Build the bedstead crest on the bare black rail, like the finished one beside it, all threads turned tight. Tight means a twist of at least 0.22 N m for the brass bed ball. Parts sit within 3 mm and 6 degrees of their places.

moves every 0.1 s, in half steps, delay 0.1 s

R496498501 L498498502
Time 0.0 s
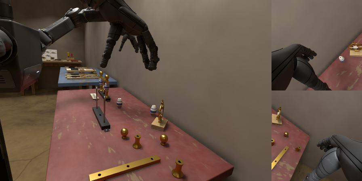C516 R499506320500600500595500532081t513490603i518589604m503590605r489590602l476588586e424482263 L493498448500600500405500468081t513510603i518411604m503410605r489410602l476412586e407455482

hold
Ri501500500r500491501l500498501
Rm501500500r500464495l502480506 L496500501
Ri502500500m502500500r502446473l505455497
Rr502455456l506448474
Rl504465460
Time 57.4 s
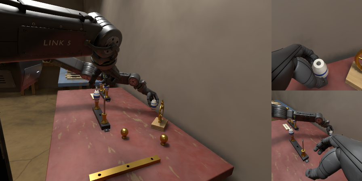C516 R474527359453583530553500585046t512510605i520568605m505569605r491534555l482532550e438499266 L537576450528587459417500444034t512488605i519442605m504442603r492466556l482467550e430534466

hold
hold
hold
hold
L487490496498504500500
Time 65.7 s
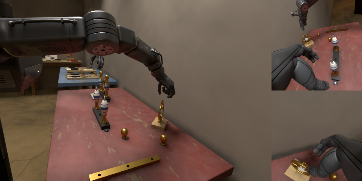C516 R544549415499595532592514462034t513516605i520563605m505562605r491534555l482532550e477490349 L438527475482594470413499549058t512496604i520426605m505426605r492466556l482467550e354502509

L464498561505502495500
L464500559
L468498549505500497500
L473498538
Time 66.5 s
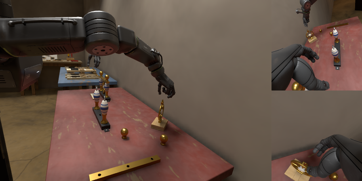C516 R544549415499595532592514462034t513516605i520563605m505562605r491534555l482532550e477490349 L428527491486595474413501549058t512496604i520426605m505426605r492466556l482467550e343496506

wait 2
R497498495
L499498496
R499498496
hold
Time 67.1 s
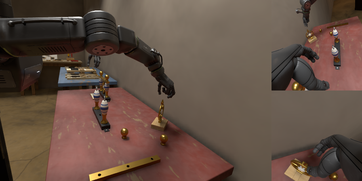C516 R543549415499595532592514462034t513516605i520563605m505562605r491534555l482532550e477490348 L428527491486595474413500549058t512496604i520426605m505426605r492466556l482467550e343496506

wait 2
R498506500
R498514502
R497528506502500498500e501514516
R499538508
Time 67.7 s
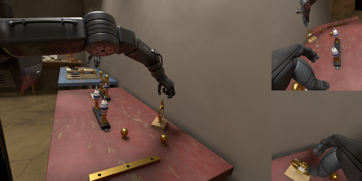C516 R544550415499595532592514462034t513516605i520563605m505562605r491534555l482532550e477491349 L428527491486595474413500549058t512496604i520426605m505426605r492466556l482467550e343496506

R498544512
R498544512
R498538510
R497528508
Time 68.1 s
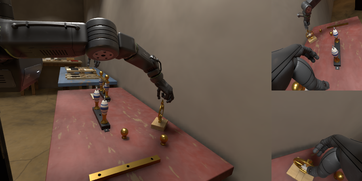C516 R544557417500594533592514462034t513516605i520563605m505562605r491534555l482532550e477494352 L428527491486595474413500549058t512496604i520426605m505426605r492466556l482467550e343496506

R498516502
hold
hold
hold
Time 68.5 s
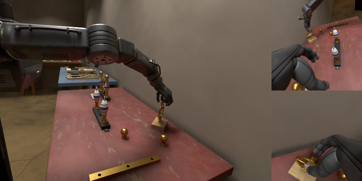C516 R544561418500594533592513462034t513516605i520563605m505562605r491534555l482532550e477497353 L428527491486595474413500549058t512496604i520426605m505426605r492466556l482467550e343496506

Rt500507500i498497500m498497501
Rt499507501i499497501
Rt499507500i499493499m499494498
Rt500508500i500493499m500494498
Rt501509499i500493499m500494498
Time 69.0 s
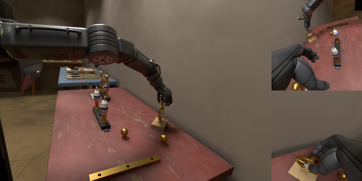C516 R544561418500594533592513462025t512522605i519559606m503559605r491534555l482532550e477497353 L428527491486595474413500549058t512496604i520426605m505426605r492466556l482467550e343496506

Ri500494498m500494497
Ri500494498m500494497
Rt500502500i499494498m500494497
Rt500504499i499494498m500494497
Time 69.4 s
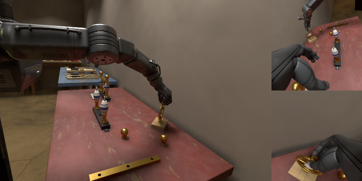C516 R544561418500594533592513462010t513529605i519552604m503552602r491534555l482532550e477497353 L428527491486595474413500549058t512496604i520426605m505426605r492466556l482467550e343496506

Rt500507499i499494498m501494497
Rt500510497i500494497
Rt500512497i500494498
Rt500512497
